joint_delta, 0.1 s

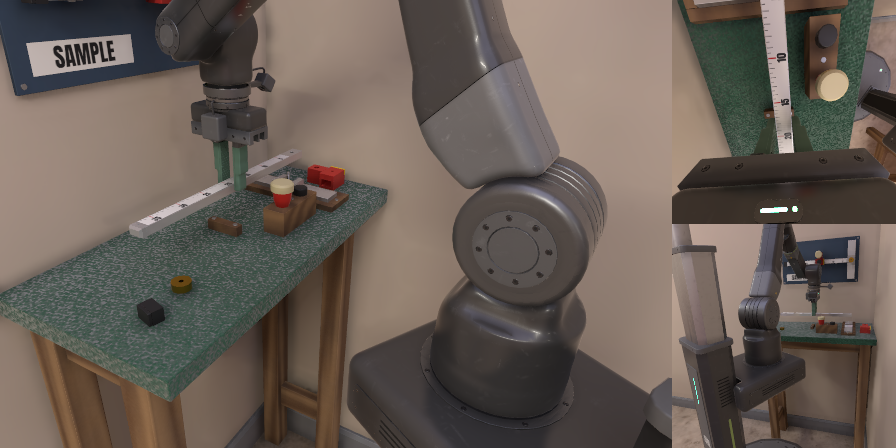R joints -22 36 90 0 55 83, 521 116 940, -1 0 -100, -87 -49 1, 21. Torso joints 457. Base. Camera -177 396 1241, 73 -51 -45, -55 -83 5

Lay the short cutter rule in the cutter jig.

R505527493499476496479
